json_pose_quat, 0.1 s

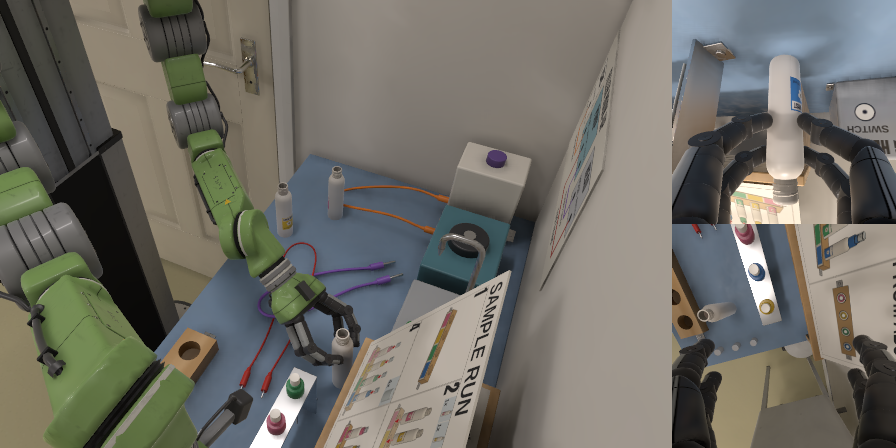R 539 -417 276, 5 3 -100, 97 -22 4, 126, tips 18 -74 147, 18 74 147, -18 74 147, -18 -74 147. L 546 -78 92, 80 -21 -56, 25 97 0, 22, tips 19 19 146, 18 -19 146, -18 -20 146, -18 22 146. Base. Camera 710 -512 867, -27 65 -71, 91 41 3
{"right": {"position": [0.539, -0.417, 0.276], "rotation": [0.003, 0.780, 0.625, 0.030], "gripper": 0.126, "thumb": [0.018, -0.074, 0.147], "index": [0.018, 0.074, 0.147], "middle": [-0.018, 0.074, 0.147], "ring": [-0.018, -0.074, 0.147]}, "left": {"position": [0.546, -0.078, 0.092], "rotation": [0.466, 0.112, 0.875, -0.059], "gripper": 0.022, "thumb": [0.019, 0.019, 0.146], "index": [0.018, -0.019, 0.146], "middle": [-0.018, -0.020, 0.146], "ring": [-0.018, 0.022, 0.146]}, "base": [0.000, 0.000, 0.000]}

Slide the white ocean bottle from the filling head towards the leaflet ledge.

{"left": {"position": [0.546, -0.078, 0.091], "rotation": [0.465, 0.113, 0.876, -0.059], "gripper": 0.008, "thumb": [0.019, 0.018, 0.145], "index": [0.018, -0.017, 0.145], "middle": [-0.018, -0.018, 0.146], "ring": [-0.018, 0.019, 0.146]}}
